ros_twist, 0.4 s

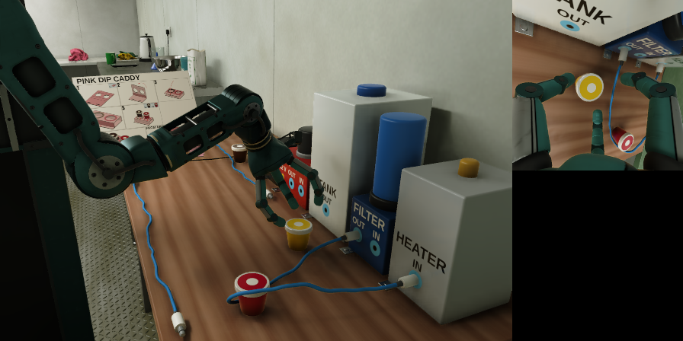R 157 494 90, 46 27 -85, 80 -54 27, 80, tips 0 -48 152, 42 24 152, -42 24 152. Base. Camera 714 -26 450, -75 56 -35, 60 80 0

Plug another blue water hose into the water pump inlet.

twist: {linear: {x: 0.009, y: 0.000, z: -0.041}, angular: {x: 0.00, y: 0.00, z: 0.00}}
gripper: {position: 0.080}
thumb: {thumb_x: 0.000, thumb_y: 0.000, thumb_z: 0.000}
index: {index_x: 0.000, index_y: 0.000, index_z: 0.000}
middle: {middle_x: 0.000, middle_y: 0.000, middle_z: 0.000}
cmd_vel: {linear: {x: 0.000, y: 0.000}, angular: {z: 0.000}}
